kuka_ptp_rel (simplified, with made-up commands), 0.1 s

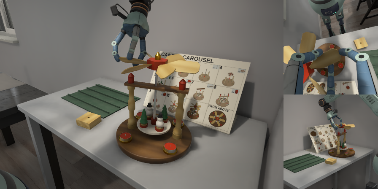R joints -1 32 78 -5 96 -42, 433 -11 275, -54 -11 -83, 58 67 -46, 48, tips 0 -32 146, 28 16 146, -27 16 146. Torso joints 279. Base. Camera -17 -358 399, 77 50 -40, 55 -84 1

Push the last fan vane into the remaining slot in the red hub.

PTP_REL {A1 0.50, A2 0.19, A3 -0.37, A4 0.52, A5 0.43, A6 -0.44}
GRIP(33.0)
